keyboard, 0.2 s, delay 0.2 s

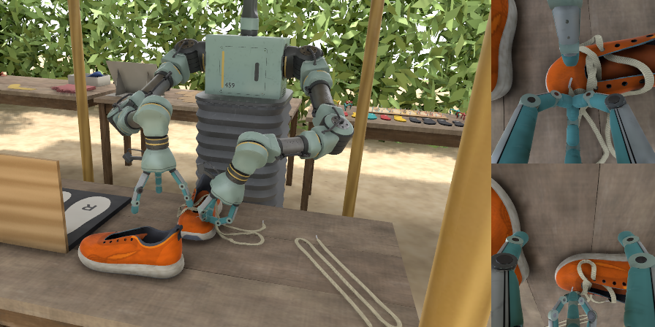R -209 450 1001, 5 100 -1, 69 -3 72, 142, tips 0 -82 146, 71 41 146, -70 41 147. L -77 488 968, -45 88 13, -17 -23 96, 0, tips 0 6 134, 6 -5 134, -5 -3 133. Base. Camera 535, 1 32 95, 100 -5 0

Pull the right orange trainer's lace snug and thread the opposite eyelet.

R> d5 f5 s1
